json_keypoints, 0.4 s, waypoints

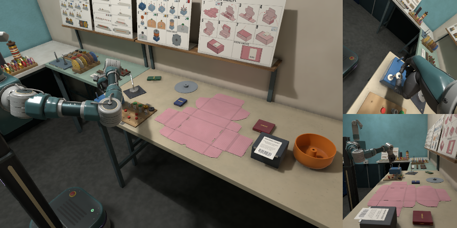R 482 -104 119, 1 0 -100, 0 100 0, 9, tips 18 30 107, 18 63 108, 6 45 63, -10 42 56, -22 41 51. Base. Camera -199 -1174 834, 60 53 -60, 60 -79 -9
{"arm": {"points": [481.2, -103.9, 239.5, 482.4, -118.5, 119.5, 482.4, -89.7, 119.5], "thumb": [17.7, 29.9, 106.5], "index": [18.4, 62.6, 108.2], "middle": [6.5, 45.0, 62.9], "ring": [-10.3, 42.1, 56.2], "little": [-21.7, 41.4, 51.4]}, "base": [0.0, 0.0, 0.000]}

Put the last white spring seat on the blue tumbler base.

{"arm": {"points": [478.6, -5.9, 238.8, 482.6, -15.0, 118.8, 475.9, 3.9, 118.9], "thumb": [17.5, 34.7, 103.9], "index": [19.3, 54.1, 104.1], "middle": [6.5, 45.0, 62.8], "ring": [-10.0, 41.9, 56.4], "little": [-21.1, 40.9, 51.9]}, "base": [0.0, -0.1, 0.000]}
